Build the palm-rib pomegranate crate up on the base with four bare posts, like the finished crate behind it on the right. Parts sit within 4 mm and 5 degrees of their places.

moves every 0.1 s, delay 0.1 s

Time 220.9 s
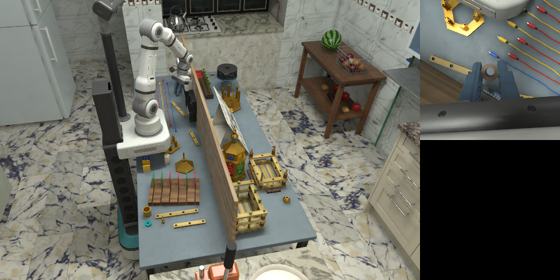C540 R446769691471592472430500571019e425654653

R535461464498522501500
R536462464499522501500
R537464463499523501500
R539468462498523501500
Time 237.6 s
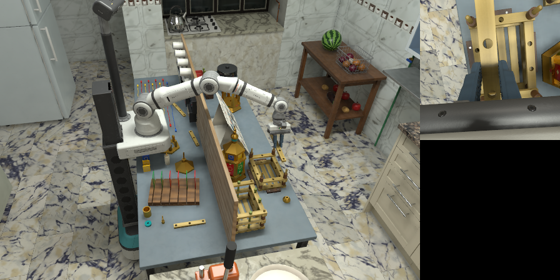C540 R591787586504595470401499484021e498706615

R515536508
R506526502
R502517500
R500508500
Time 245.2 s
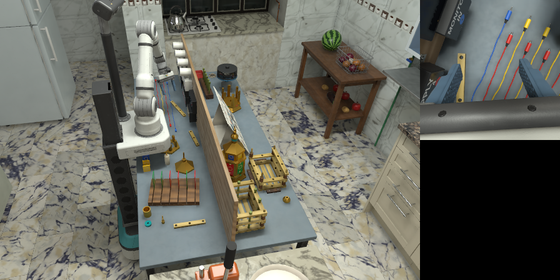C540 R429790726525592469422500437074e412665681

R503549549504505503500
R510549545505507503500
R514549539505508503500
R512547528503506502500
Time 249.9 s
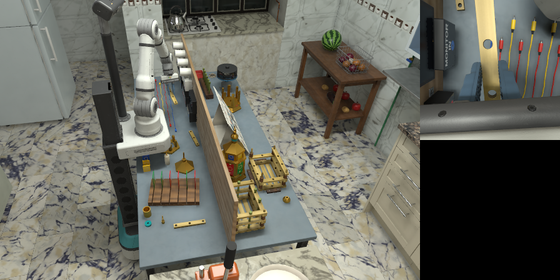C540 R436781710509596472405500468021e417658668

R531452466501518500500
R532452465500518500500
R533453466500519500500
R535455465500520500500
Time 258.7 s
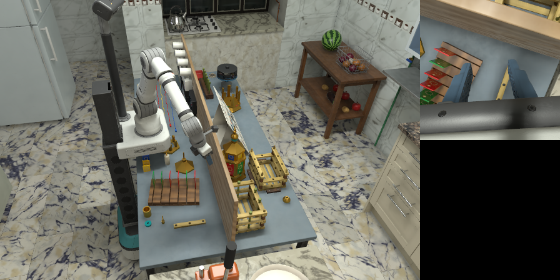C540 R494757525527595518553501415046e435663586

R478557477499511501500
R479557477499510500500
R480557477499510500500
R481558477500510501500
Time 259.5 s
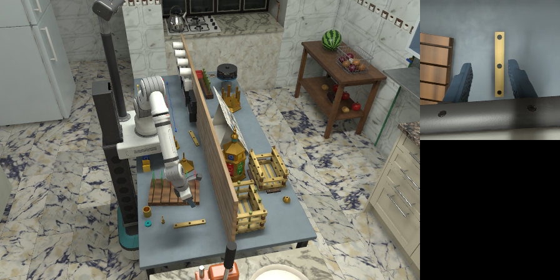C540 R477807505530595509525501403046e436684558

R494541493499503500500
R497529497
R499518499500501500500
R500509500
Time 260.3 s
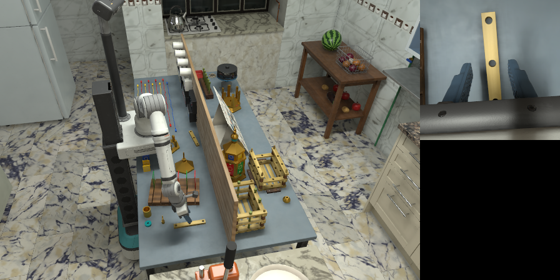C540 R474827501530595506519500402046e438697548

R501519499
R501525499
R501524499
R500518500
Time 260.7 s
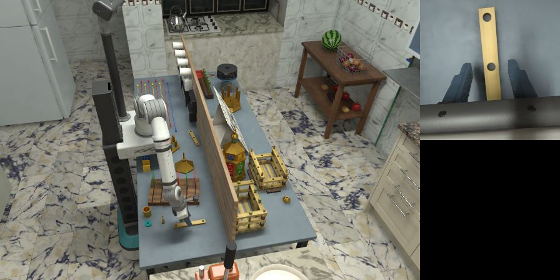C540 R475835501530595507520501402046e439702545

R500512500
R500506500
hold
hold
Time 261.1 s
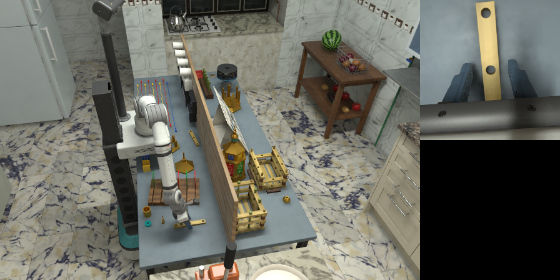C540 R475840501530595506519500402046e439706543

R500499500500500500467
hold
hold
hold
hold
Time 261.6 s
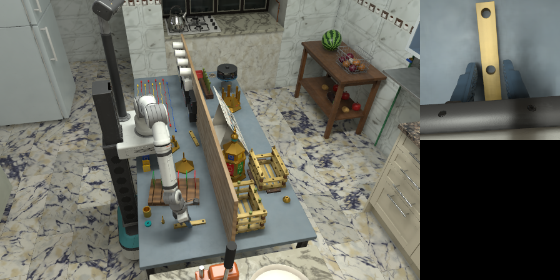C540 R475840501530595506519500402029e439706543

hold
hold
hold
R500488500
R500473500
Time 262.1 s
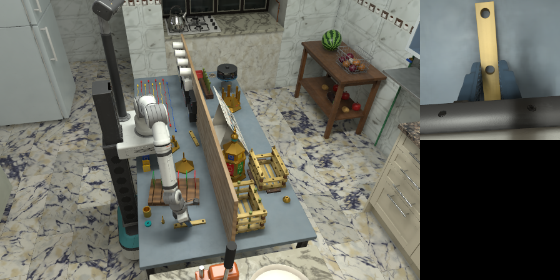C540 R475840501530595506519500402021e439706543

R501455502
R503442505500499499500
R504435508500499498500
R505434510501499498500
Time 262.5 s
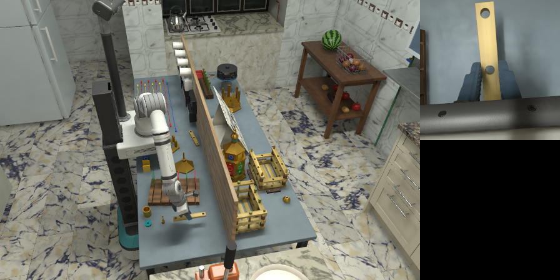C540 R475822502531595506520500402021e437693551

R506434511501499497500
R506434512501499497500
R506434513501499497500
R507434513501498497500
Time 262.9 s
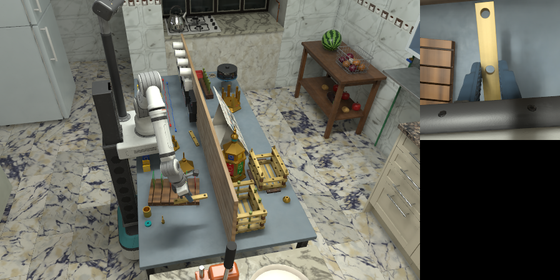C540 R477794507535594507521499402021e433676565

R509435514501498497500
R512436515502499497500
R518438516501499498500
R525441517501499498500
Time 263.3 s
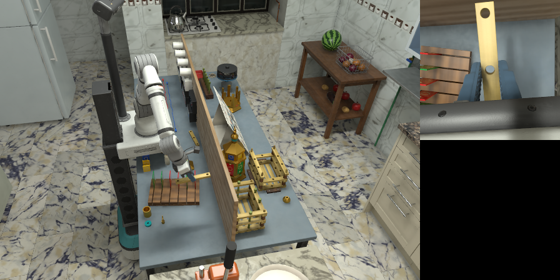C540 R481766513538592509523500403021e428664581

R535449520
R543459522500500501500
R552472524499500503500
R558483524499500503500
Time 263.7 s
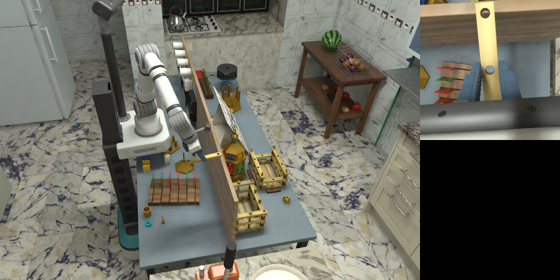C540 R495744522539592509523500403021e429659592

R561495524500500503500
R561502524500500504500
R561509524499501504500
R560515524499501503500
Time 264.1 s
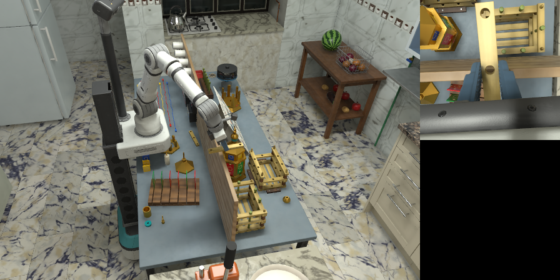C540 R520740532533594509523501403021e440662593

R557523524
R554529524500500501500
R551535523499501500500
R548540522
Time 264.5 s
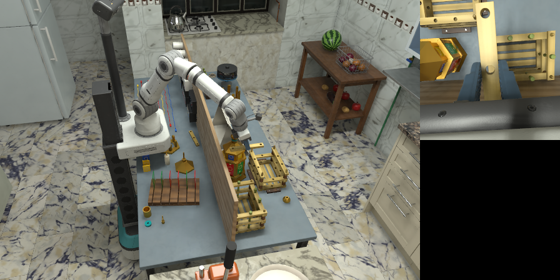C540 R545749543529595507522501403021e456669592

R545544521500501499500
R543546520
R543548520500501499500
R541549519
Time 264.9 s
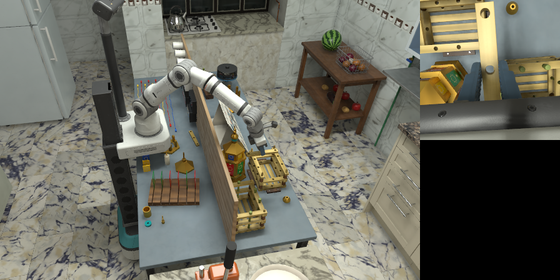C540 R565767553529595507521500402021e472681592

R538549518
R533549515500501499500
R524546511
R514540506
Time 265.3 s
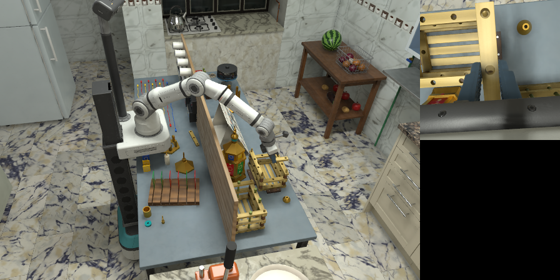C540 R582788561530595506520500402021e486697592

R506529502
R502518500
R500508500
R499503499
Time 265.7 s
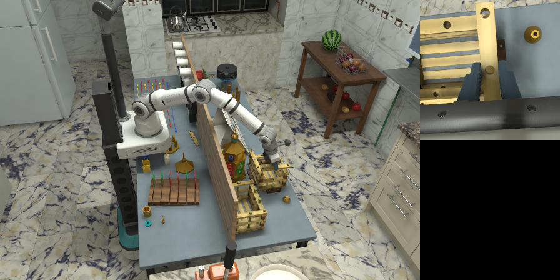C540 R586801563530595506520500402021e491706592

hold
hold
hold
R500501501
R500504502
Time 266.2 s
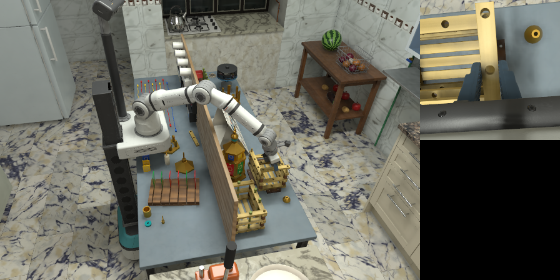C540 R586802563530595506520500402021e491706592

R500506502
R500506501
R500505500
R500505500
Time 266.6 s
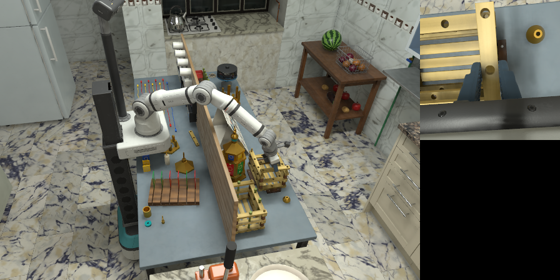C540 R586804563530595506520500402021e492707592

R500505500
R499505500
R499506500500500501500
R500506500
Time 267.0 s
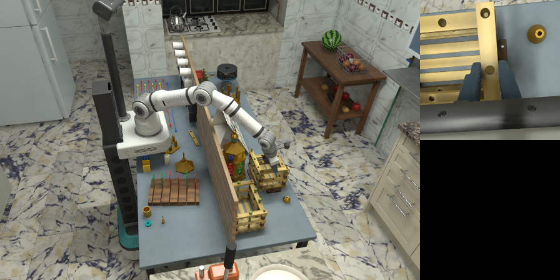C540 R586807563530595506520500402021e492708592

R500506500
R499505500
R499505500
R500505500
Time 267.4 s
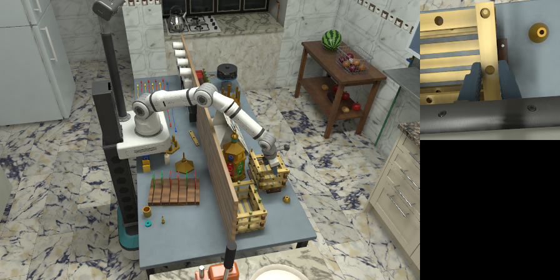C540 R586809563530595506520500402021e493710591

R500505500
R500503500
hold
hold
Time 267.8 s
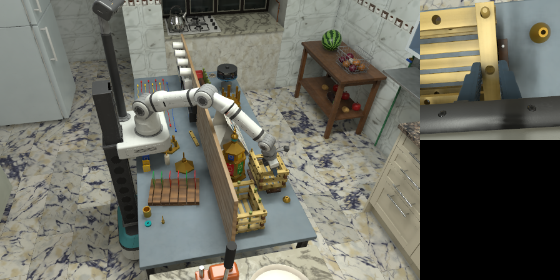C540 R586811563530595506520500402021e494711591

hold
hold
hold
R500501500499500500515
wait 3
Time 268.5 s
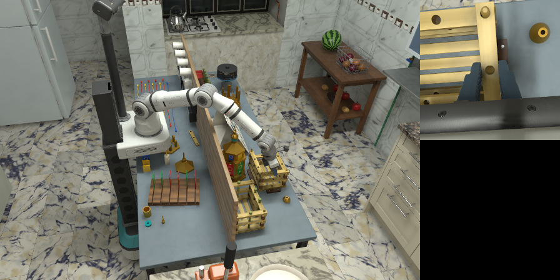C540 R586811563530595506520500402024e494711591

R500499500
hold
R500493500500500500540
R500482500500500500540
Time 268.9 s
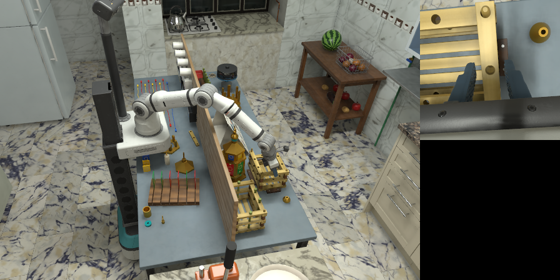C540 R586811563530595506520499402036e494711591

R497469504500497501540
R491459511500493501540
R484453520500488501540
R476453530500481502538
